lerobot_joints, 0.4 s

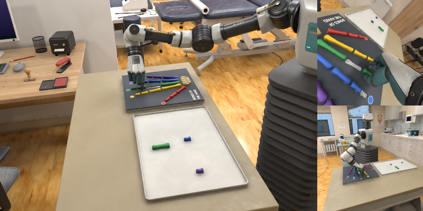R joints 53 52 48 73 -103 -84, 471 -574 833, 0 0 -100, 49 87 0, 13, tips 16 28 125, 15 69 125, 7 44 69, -10 41 62, -22 40 55. Torso joints 251. Base. Camera 1148 429 1458, -52 -68 -52, -77 63 -6
{"j1.pos": 52.6, "j2.pos": 52.3, "j3.pos": 48.0, "j4.pos": 72.6, "j5.pos": -103.2, "j6.pos": -84.3, "grip.pos": 14, "thumb_x.pos": 15.6, "thumb_y.pos": 27.9, "thumb_z.pos": 124.6, "index_x.pos": 14.7, "index_y.pos": 68.7, "index_z.pos": 125.4, "middle_x.pos": 6.8, "middle_y.pos": 43.6, "middle_z.pos": 68.7, "ring_x.pos": -9.9, "ring_y.pos": 40.8, "ring_z.pos": 62.3, "little_x.pos": -21.8, "little_y.pos": 40.1, "little_z.pos": 54.8, "t1.pos": 251.0, "forward.pos": 0.0, "left.pos": 0.0, "turn_left.pos": 0.0}

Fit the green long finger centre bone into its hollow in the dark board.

{"j1.pos": 52.3, "j2.pos": 53.0, "j3.pos": 50.1, "j4.pos": 73.6, "j5.pos": -104.0, "j6.pos": -82.5, "grip.pos": 4, "thumb_x.pos": 15.4, "thumb_y.pos": 35.8, "thumb_z.pos": 122.6, "index_x.pos": 15.7, "index_y.pos": 61.3, "index_z.pos": 124.2, "middle_x.pos": 5.8, "middle_y.pos": 43.5, "middle_z.pos": 71.7, "ring_x.pos": -9.9, "ring_y.pos": 40.5, "ring_z.pos": 64.4, "little_x.pos": -20.7, "little_y.pos": 39.8, "little_z.pos": 58.2, "t1.pos": 251.0, "forward.pos": -0.1, "left.pos": -0.1, "turn_left.pos": 0.0}
